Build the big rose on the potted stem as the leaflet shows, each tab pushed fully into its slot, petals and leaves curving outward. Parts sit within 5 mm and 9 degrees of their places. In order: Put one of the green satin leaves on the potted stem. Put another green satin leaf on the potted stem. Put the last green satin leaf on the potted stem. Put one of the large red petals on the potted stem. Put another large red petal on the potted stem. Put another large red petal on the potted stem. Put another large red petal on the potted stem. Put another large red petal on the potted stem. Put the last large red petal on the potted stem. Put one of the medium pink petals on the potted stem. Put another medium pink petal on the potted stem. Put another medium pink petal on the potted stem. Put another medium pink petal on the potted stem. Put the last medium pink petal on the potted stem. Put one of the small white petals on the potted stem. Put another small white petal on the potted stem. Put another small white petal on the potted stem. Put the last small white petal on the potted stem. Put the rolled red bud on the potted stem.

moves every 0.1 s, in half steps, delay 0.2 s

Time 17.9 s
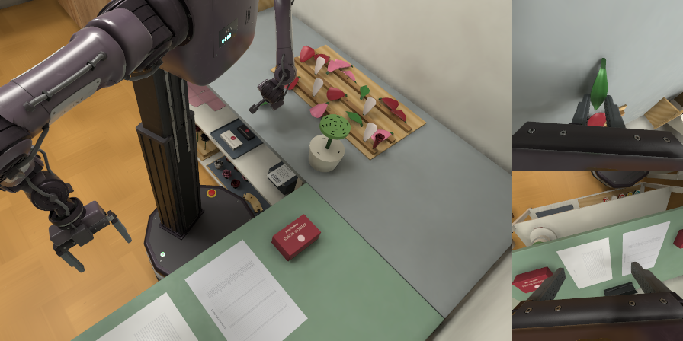C554 R430713339536591479581481555110e427588320 L536761530505576565438451561023e533645539

hold
hold
L499494495
L498480483e480498507
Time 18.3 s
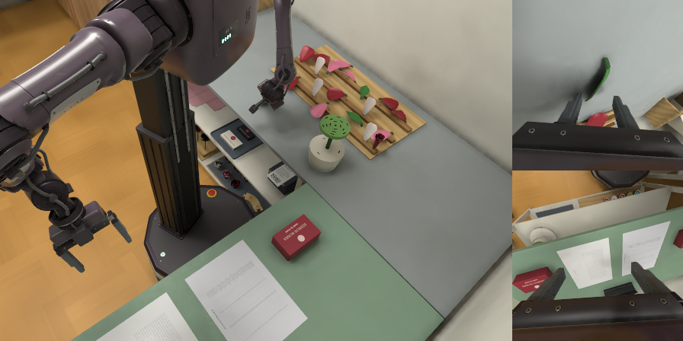C554 R430713339536591479581481555110e427588320 L536761530505576565438451561050e533645539

L497476482489500503500e478480522
L496486495471498511500e499448541
L498498503454500515500e517424550
L500504507443500518500
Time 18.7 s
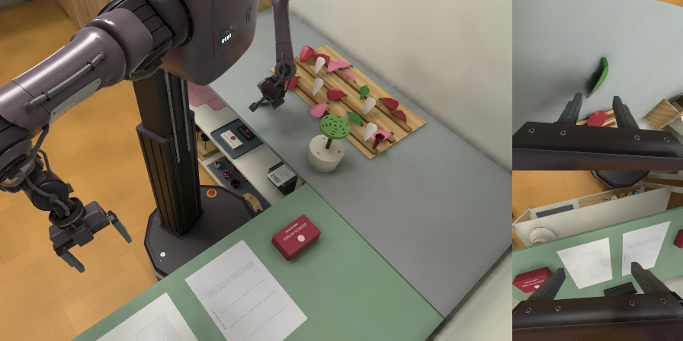C554 R430713338536591479581481555110e427588320 L535757527503580560439454564050e530643541

L500506507438500519474
L500504504437500521500
L497500505436500523500
L496498507436500523500
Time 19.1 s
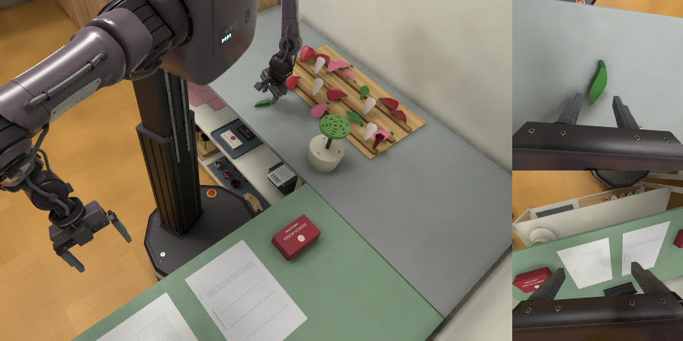C554 R430713339536591479581481555110e427588320 L535758528490597522444476579050e536625551

L498498508437500521500
L497496510438500519500
L497496510442500520500
L496496507449500519500
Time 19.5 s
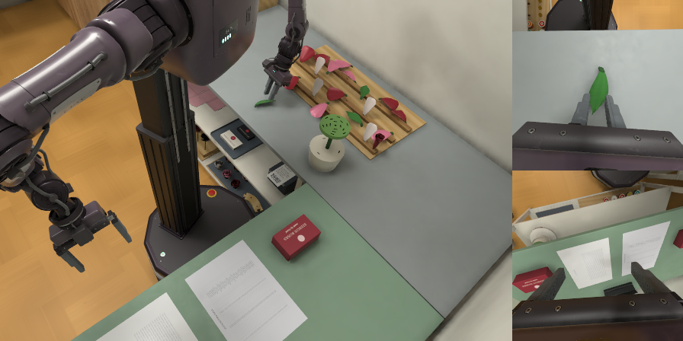C554 R430713339536591479581481555110e427588320 L534758529473593476446506584024e540618552

L495496504453500517500
L495496501460498514500
L496500500468498511500
L502500501477500507500
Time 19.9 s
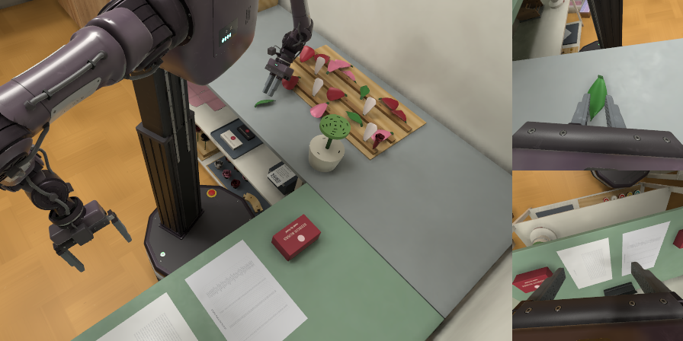C554 R430713339536591479581481555110e427588320 L533757531461573443443529577024e539631547

L509498501487502502500
hold
hold
hold
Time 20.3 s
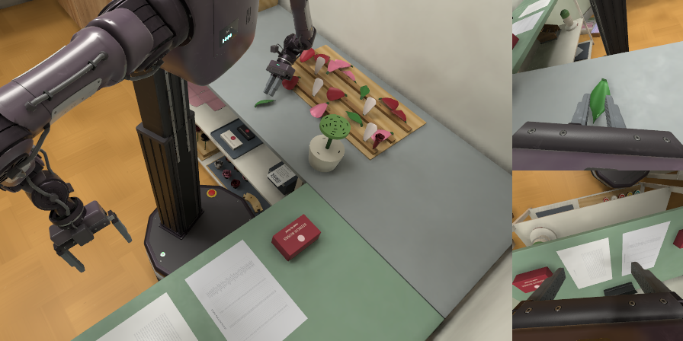C554 R431713339536591479581481555110e427588320 L534757531458562434442538572024e543644535

hold
L500480496516504509500
L503460490532512521500
L509460489542520527500
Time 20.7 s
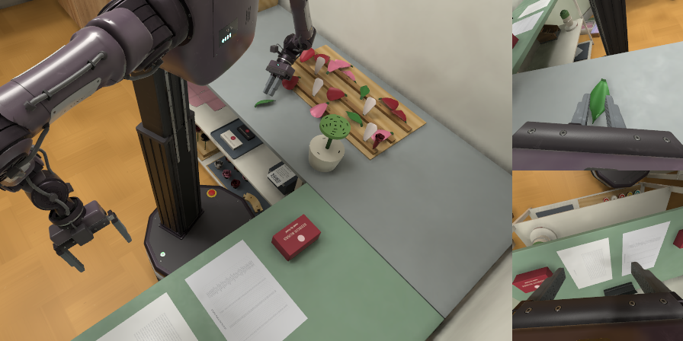C554 R430713339536591479581481555110e427588320 L533757531457563435442536573024e543644535

L508476486549524531500
L508496486551526532500
L508514486551524532500
L504530489540520526500
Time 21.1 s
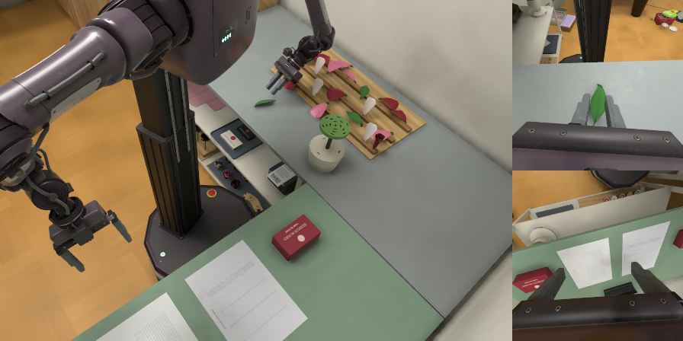C554 R430713339536591478581481555110e427588320 L535750529436569466450497587024e549633541

L502536492529514517500e534570390
L503524495517508507500e520540426
L505508499506504501500e507514472
hold
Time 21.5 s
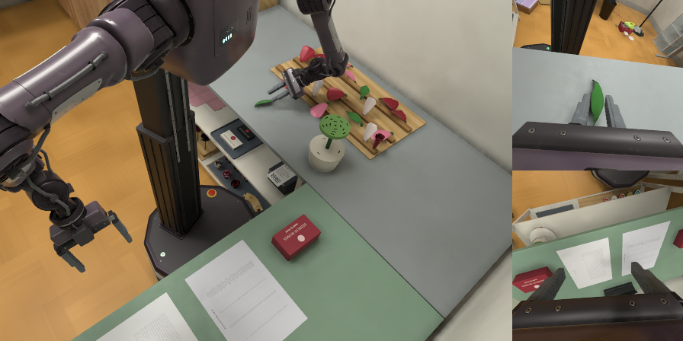C554 R431713339536591479581481555110e427588320 L536756526422563493464466587024e557647521

hold
L487510502
L477520500e495506497
L473520498e494506499
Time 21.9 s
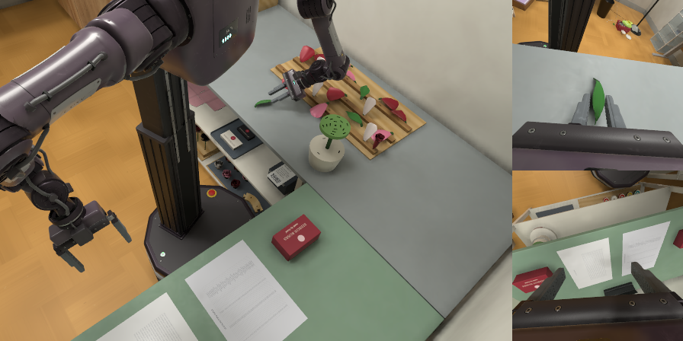C554 R430713339536591479581481555110e427588320 L536757526422563494465465587024e558648518

L478516499e490508497
L481514501e491508495
L486510501e493506496
L493506500
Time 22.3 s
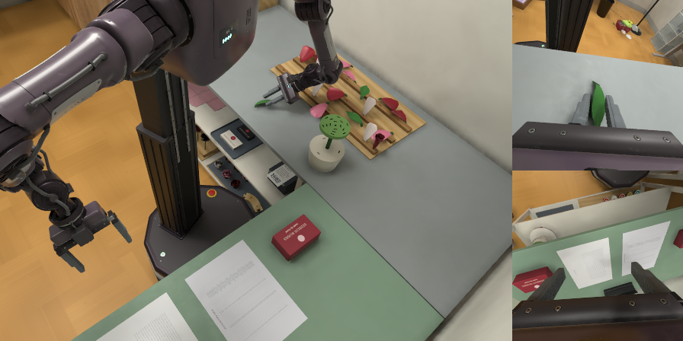C554 R431713339536591479581481555110e427588320 L531761526422562494465465587024e556650517

hold
hold
L499500502498502499493
hold
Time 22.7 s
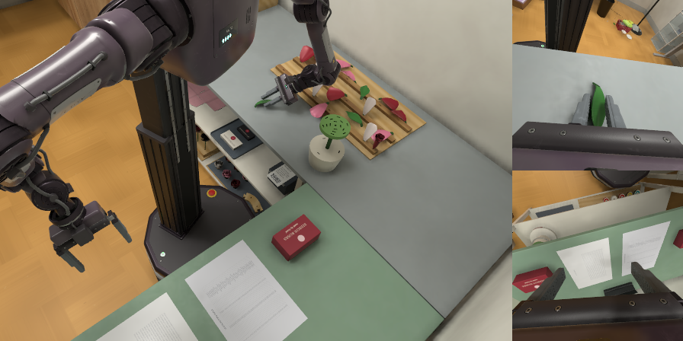C554 R431713339536591479581481555110e427588320 L530762526422563494465465587024e555652516

L499498502500500500500
hold
hold
hold
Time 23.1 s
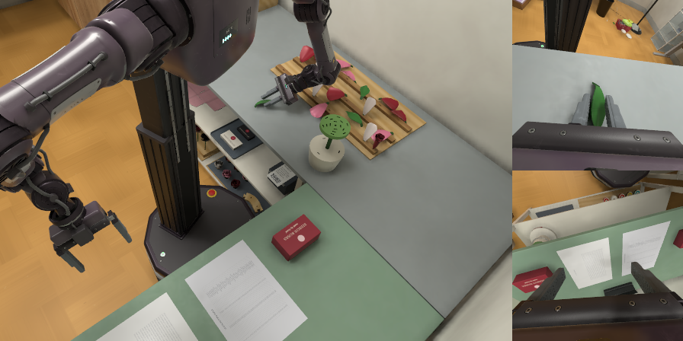C554 R431713339536591479581481555110e427588320 L530762526422563495466465587021e555651516

L497500501500500500497
L496496502
L497492505500500500497
L498492508
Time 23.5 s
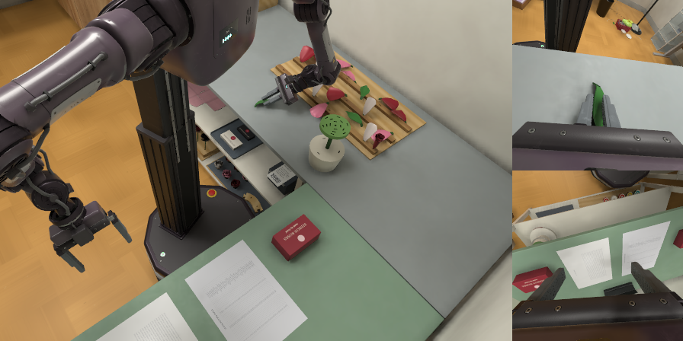C554 R431713339536591479581481555110e427588320 L530762526422563495466465587014e555651516

L496492507
L496492507
L498492508500500500496
L497492510
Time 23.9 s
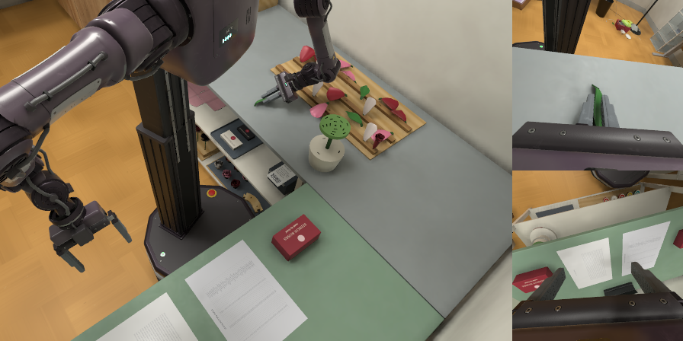C554 R431713339536591479581481555110e427588320 L529760527422563495466465587011e555649519

L495494509500500500497
hold
L499500502498500499504
L499502502498500499495
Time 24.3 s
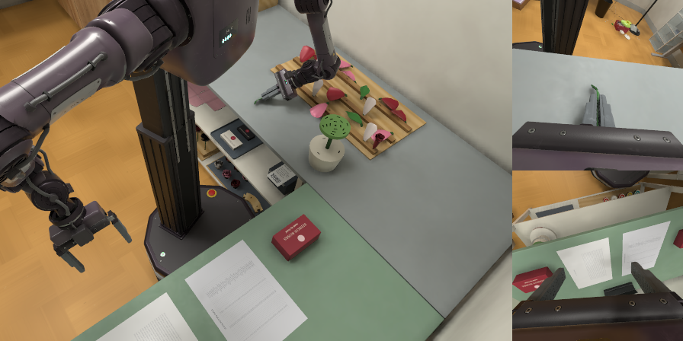C554 R431713339536591479581481555110e427588320 L529759529422562495466464587003e555647522

L500502500
L500500500
L500492500
L498478503
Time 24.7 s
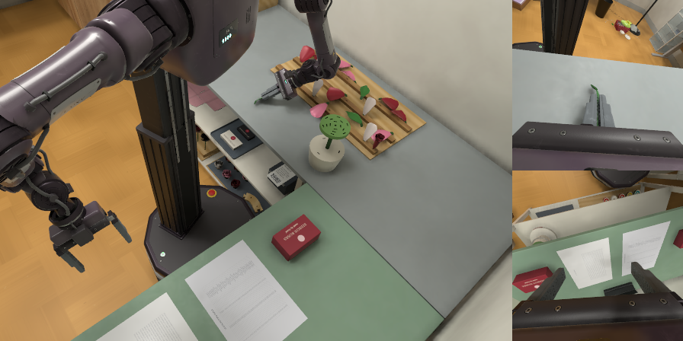C554 R430713339536591479581481555110e427588320 L529759529422562495466465587004e555647522

L499470502
L499470502
L497480501
hold
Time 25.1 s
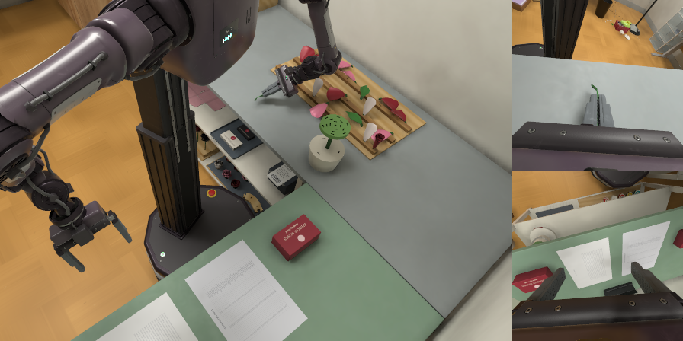C554 R431713339536591479581481555110e427588320 L529754529422563495466465587002e556642528

hold
hold
L499482502
L499464502
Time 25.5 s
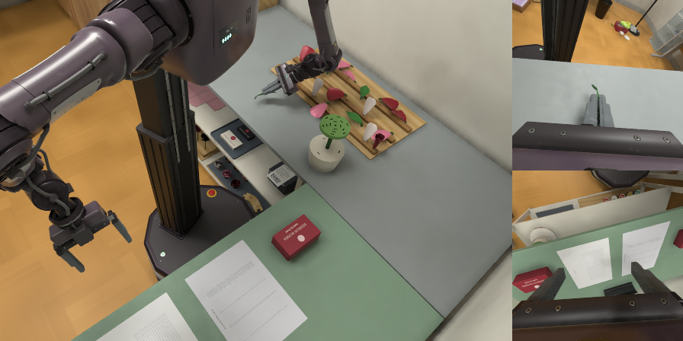C554 R431713339536591479581481555110e427588320 L529752529422563495466465587001e556640530

L499460502
L497464501
L497478501
hold
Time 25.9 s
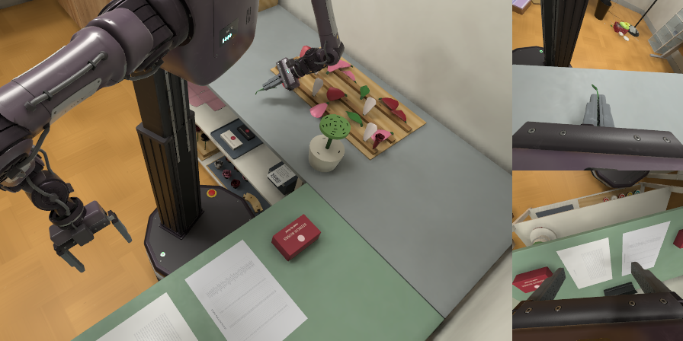C554 R431713339536591479581481555110e427588320 L529745529422563495466465587001e556634535

hold
hold
B498496500
B494485500
B489471500
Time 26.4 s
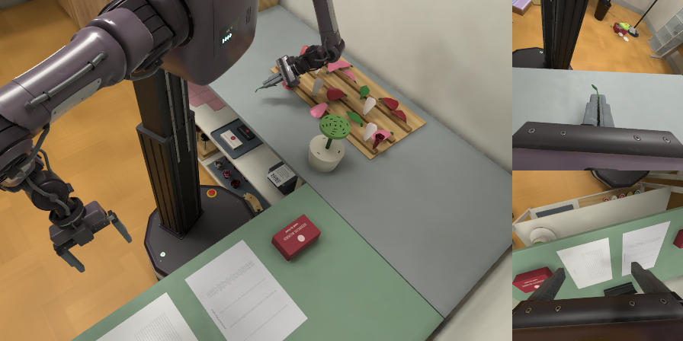C554 R431713339536591479581481555110e427588320 L529743529422563495466465587001e556631537

B486463500
B486464500
B490474499
hold
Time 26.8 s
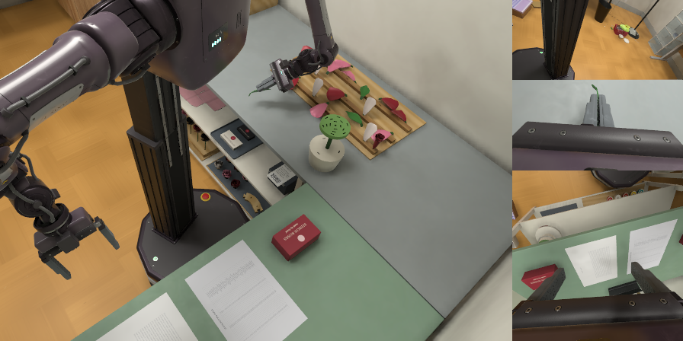C554 R422712332536591478581481555110e418588312 L520744522422562494466465587001e547631530

hold
hold
hold
hold
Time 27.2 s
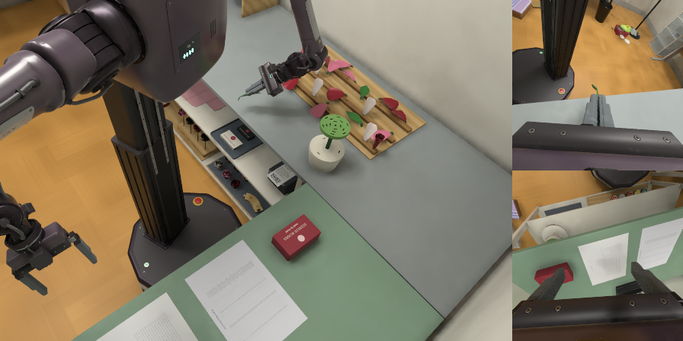C554 R414713326537591479581480555110e412588308 L513743516423563495466465587001e541632525

hold
hold
hold
hold
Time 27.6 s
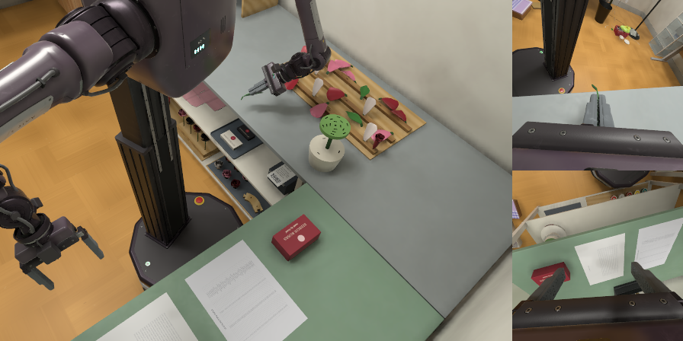C554 R416713328536591478581481555110e412588308 L515744517422563495466465587001e542631526

hold
L513498489499516490500
L525494473498534476500
L537490461499544467500
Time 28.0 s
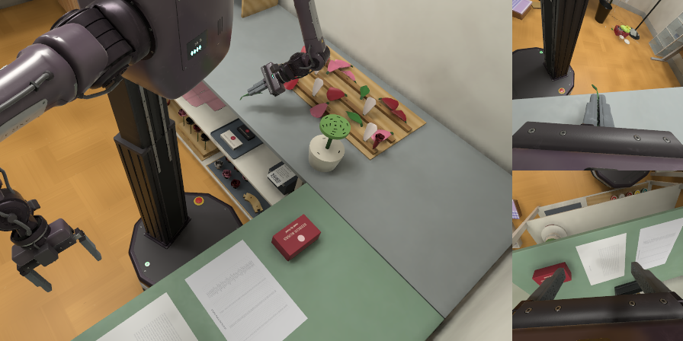C554 R416713327536591479581481555110e412588308 L514743517422563495466465587001e541631525

L544490456498550464500
L548490454496554463500
L549492452497554461500
L551492453497554461500
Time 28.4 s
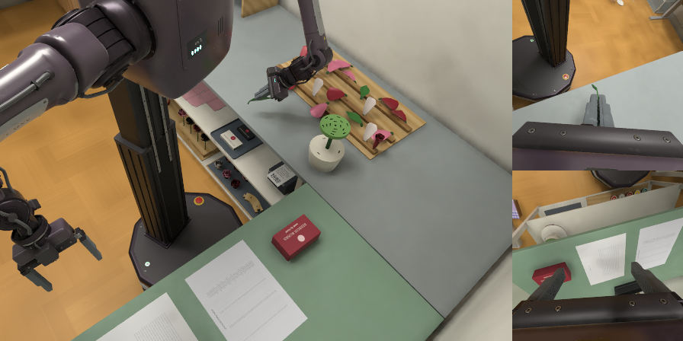C554 R416713327536591478581481555110e412588308 L522742509440578516488472595001e543624528

L552490451497554461500
L550488450497554461500
L552488447497554461500
L552490447497554461500
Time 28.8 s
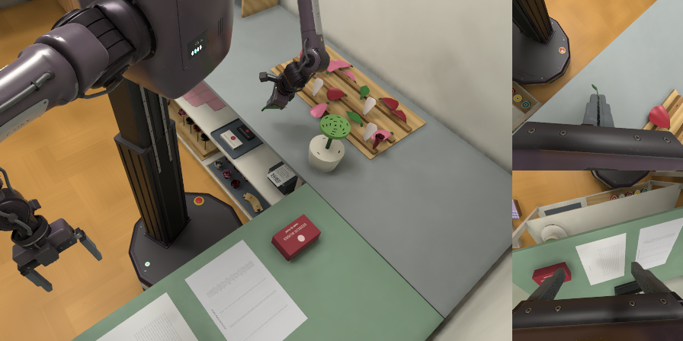C554 R416713327536591478581481555110e412588308 L534740498476592531521473594001e544623528

L550490446496552463500
L544490452499546467500
L538492459498540471500e512490495
L534492462497536473500e525480489
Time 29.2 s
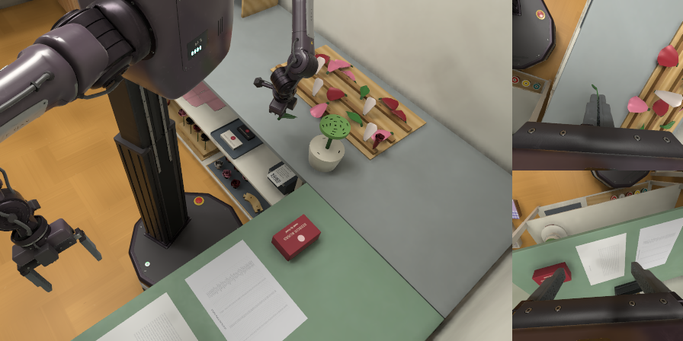C554 R416713327536591479581481555110e412588308 L545737485516594530549466580001e545625526

L531492467498532476500e530480485
L526494471498530480500
L526494471498528480500
L527494469499528478500e545508447
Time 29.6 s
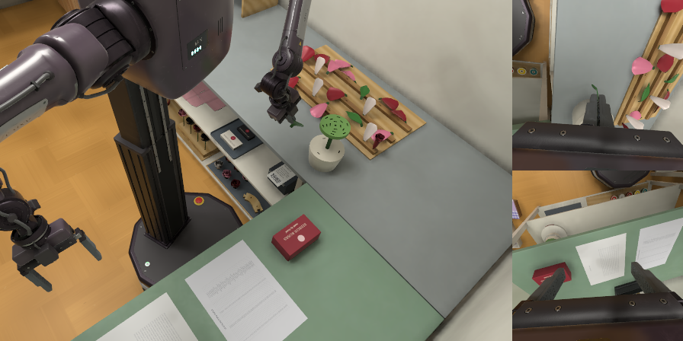C554 R416713327536591479581481555110e412588308 L553736476542588521561455565001e549623524

L530494469497532477500e546520429
L532494465498534476500e538532423
L537494461497536473500e518546434
L537496452497542470500e495558449
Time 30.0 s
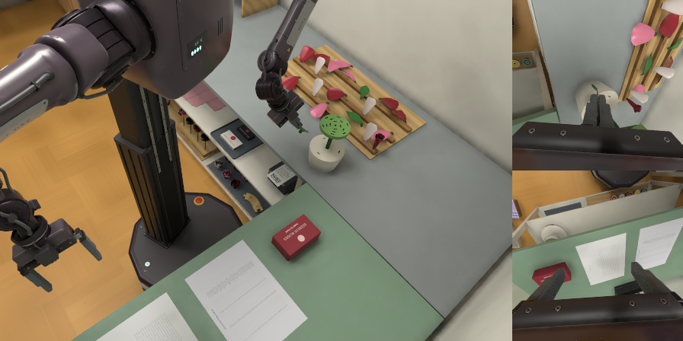C554 R416713327536591479581481555110e412588308 L558734469558581508567447551001e558624513

L539498444495548465500e483560462
L534506450496542467500e476552477
L524516463498532476500e477540489
L512512479499518486500e484522495
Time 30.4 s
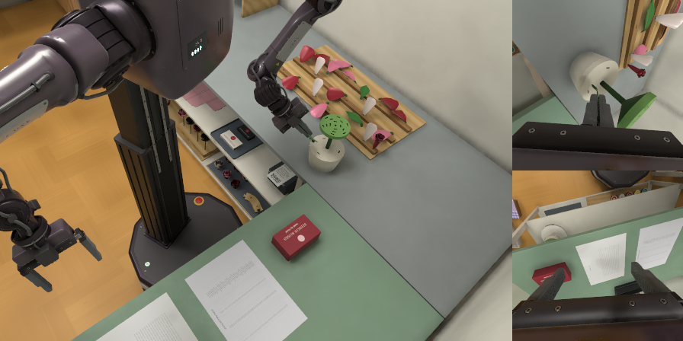C554 R416713327536591479581481555110e412588308 L566733458573566485567433531001e558635502

L503504495e494508499
hold
hold
hold
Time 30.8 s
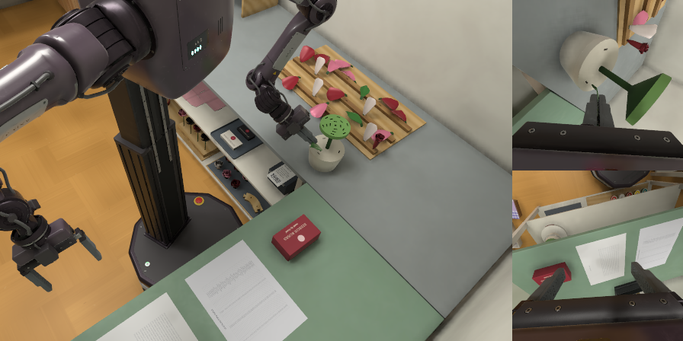C554 R416713327536591479581481555110e412588308 L570736452578557473563425522001e555640500

hold
L497508501497500501500
L497516501496500500500e489512503
L496512502
L496506502
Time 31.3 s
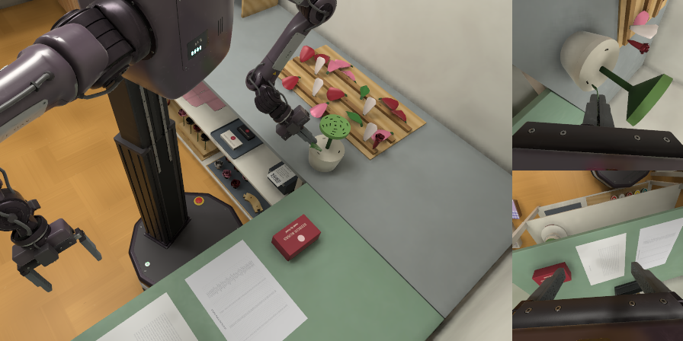C554 R416713327536591479581481555110e412588308 L570736452577557473563425522001e555640500

L499508502
L501516503e490508506
L499520502e486510508
L501520503e488510505
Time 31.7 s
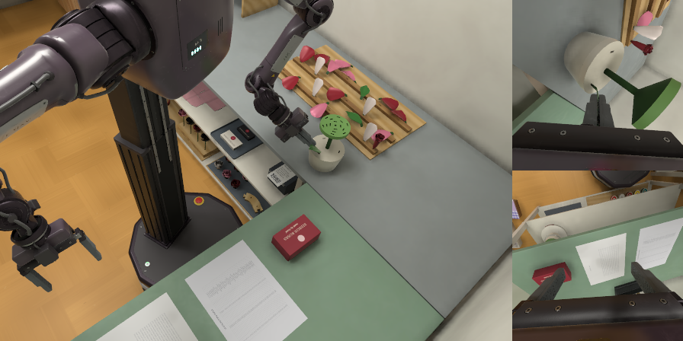C554 R416713327536591479581481555110e412588308 L569739452578557472563425523001e553642500

L499510502
hold
hold
hold
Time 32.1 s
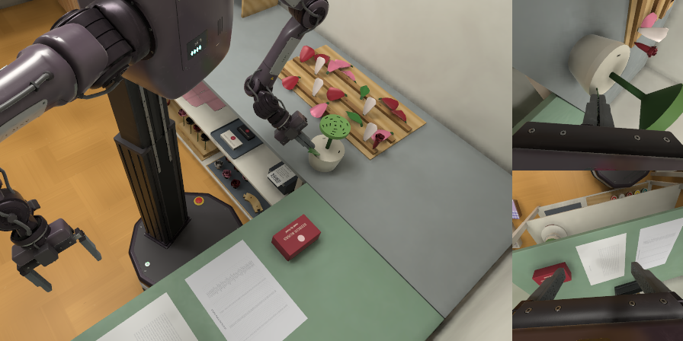C554 R416713327536591479581481555110e412588308 L569742452578556472562425523001e551645501

L499500502500500500517e495500509
hold
hold
hold
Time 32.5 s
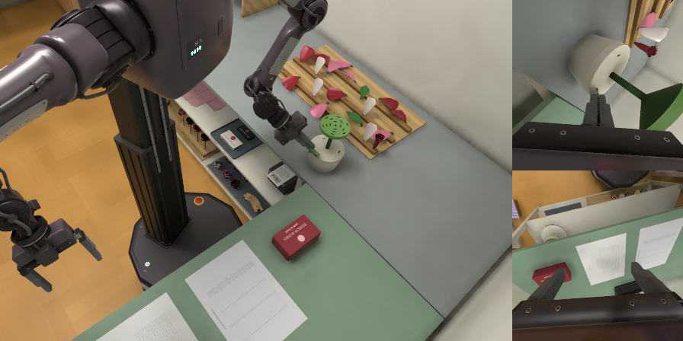C554 R416713327536591479581481555110e412588308 L569742452578556472562425523001e550645502

hold
hold
L495496504
L483488509e492498514
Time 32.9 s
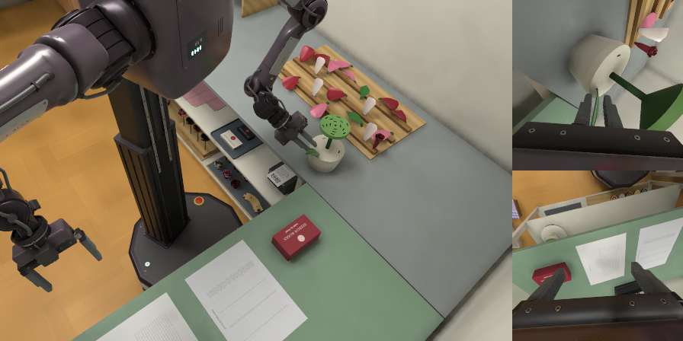C554 R416713327536591479581481555110e412588308 L569742452578556472562425523018e550645502

L469478517501500503503e484494532
L472466544503502506500e484468563
L484458572506506513500e486434591
L504458593509508519500e486394608
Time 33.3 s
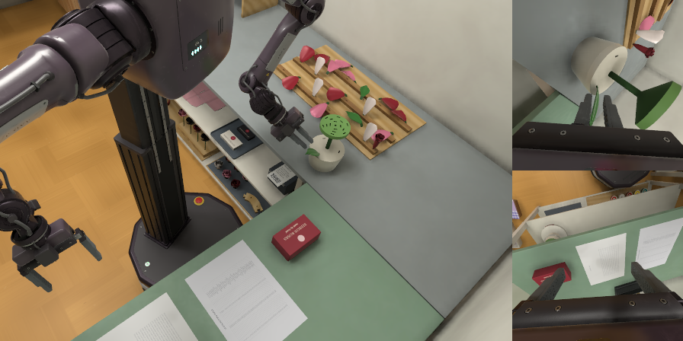C554 R416713327536591479581481555110e412588308 L565739455577558473564427523018e548644506

L520462604512510523500
L529466609513510526500
L534468608513510529500
L539468608514510531500
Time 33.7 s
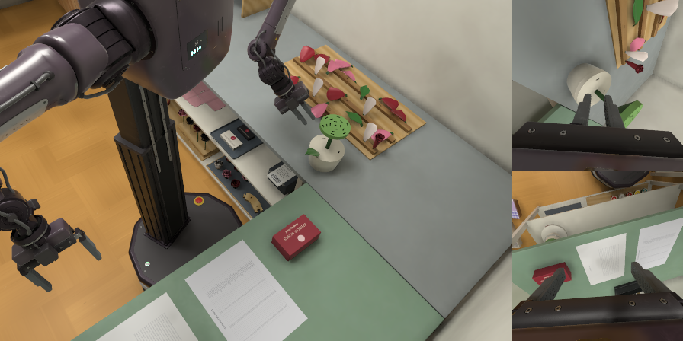C554 R416713327536591478581481555110e412588308 L567730476565571474575435512021e546622527

L540470609514510531500
L543470609515510530500
L548470609517510531500
L554472606517508531500
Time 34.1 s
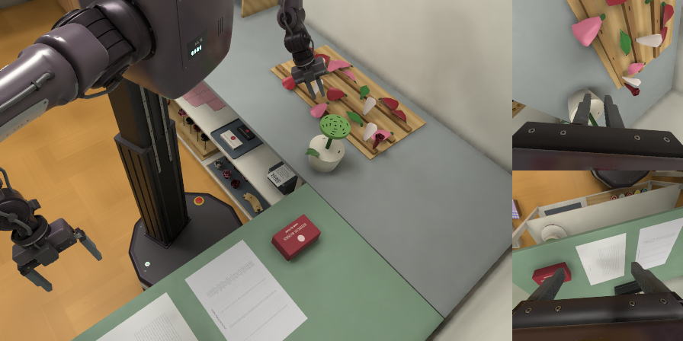C554 R416713327536591478581481555110e412588308 L576723499546586478588453499021e535595540

L558472603517508531500
L562472601517510531500
L565472598515510530500
L565474587515510530500
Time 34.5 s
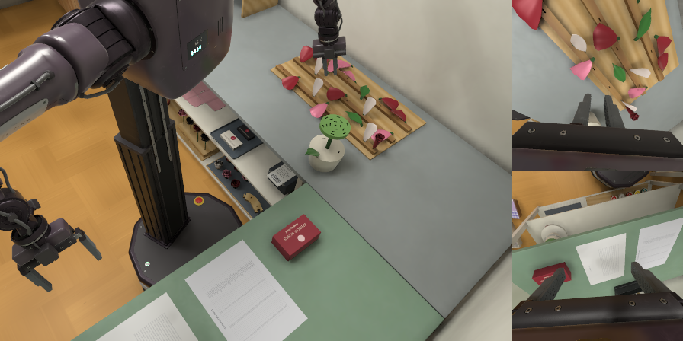C554 R416713327536591478581481555110e412588308 L589717522523596488596475488021e530587542

L565476580514510527500
L559480562512508523500
L551486544510506518500
L531492523507504511500
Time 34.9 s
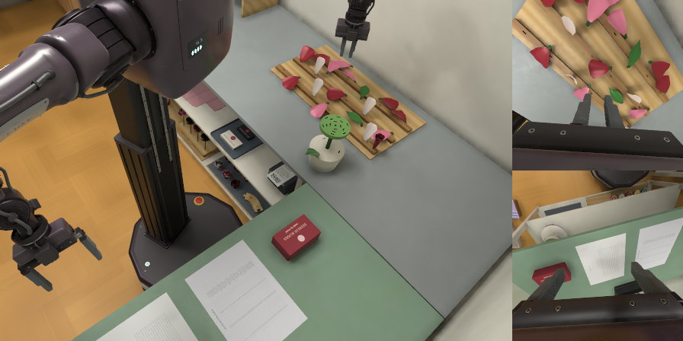C554 R416713327536591478581481555110e412588308 L603711541502600497598497480021e539596538

L510496506
L500498500
hold
hold
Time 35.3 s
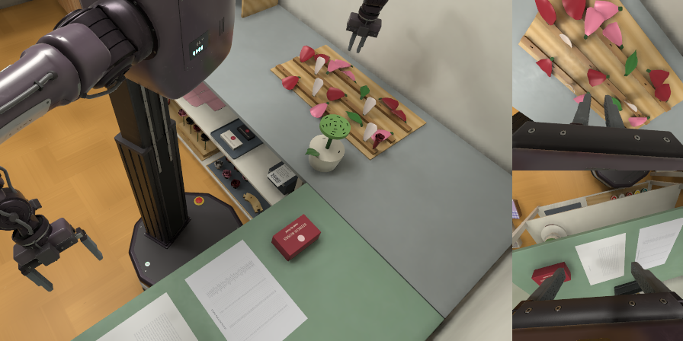C554 R416713327536591478581481555110e412588308 L609709546495600501597505478021e548606530

hold
hold
L499500497
hold
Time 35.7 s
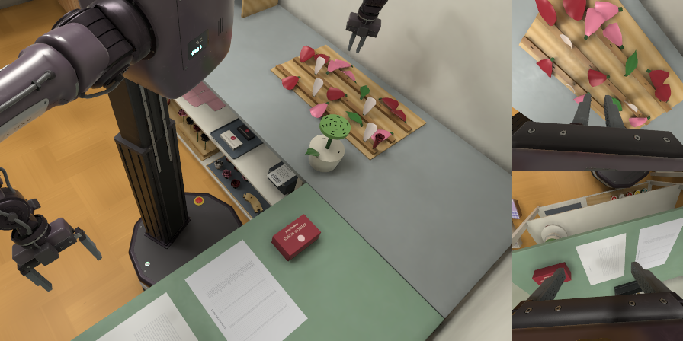C554 R416713327536591478581481555110e412588308 L609709546495600501597505478021e548606530

hold
hold
B498505500
B494517500
L498500503 B489530500
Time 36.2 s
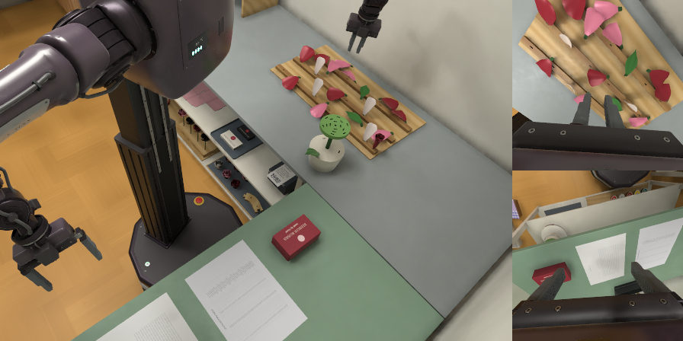C554 R416713327536591478581481555110e412588308 L609710545495600501597505478021e548606530

B486539500
B485542500
B487537500
B491526499
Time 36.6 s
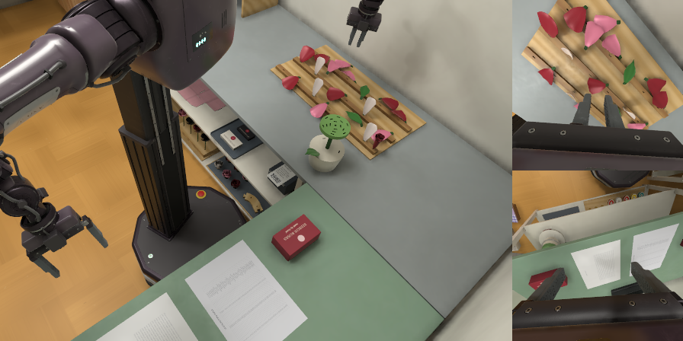C554 R418713338536591479581480555110e414588320 L611709556495600502597505478021e551606542

B496511499
B499501490
B501498473
B501499456
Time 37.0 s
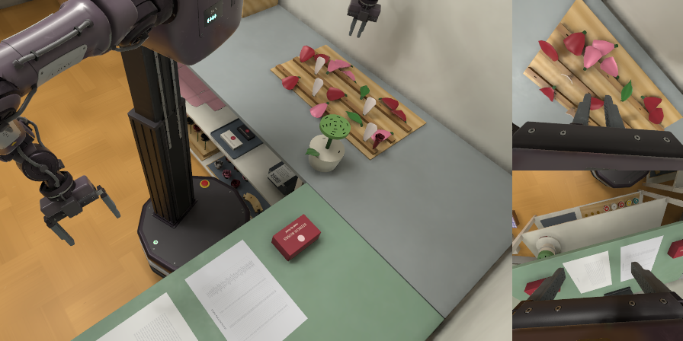C554 R421712354536591478581481555110e417588333 L615711572495600500597505478021e553605555

B500500449
L500506512 B499500452
B500501464
B500501483
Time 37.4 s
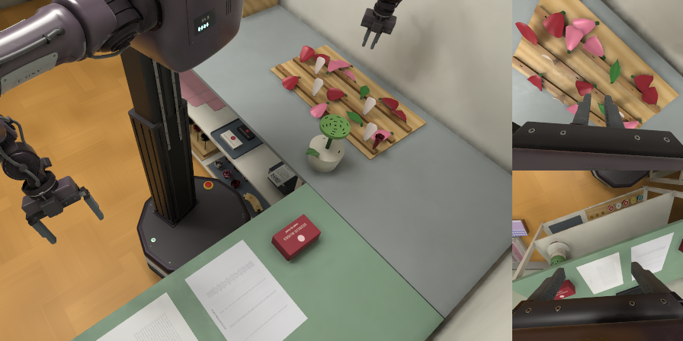C554 R408713356533591475587480545110e402588338 L626709549495600502594505466021e564606543

hold
hold
hold
hold
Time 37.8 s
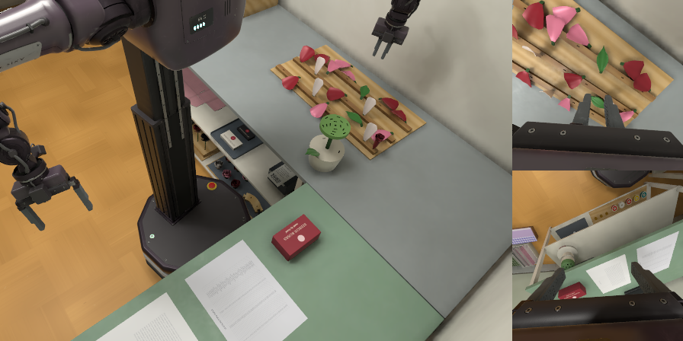C554 R402713361532591472590481539110e394588343 L632710540495600502592505460021e569606536

hold
R497502501 L497500501
R497510501e500510500 L497508501e501512498
R498522499e501522498 L498522499e501524498
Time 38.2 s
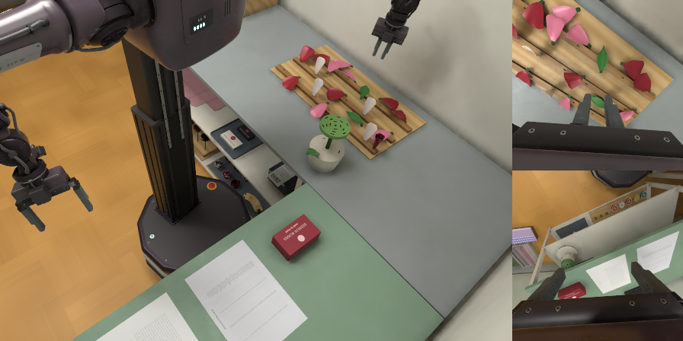C554 R402713361532591472590481539110e395588343 L632710540496600502592505460021e569606536

R497534501e500534500 L498534499e501534498
R498544499e497542501 L498542499e501542498
R497548501e496544502 L497546501e502544497
R497546501e497544501 L497544501e501544498
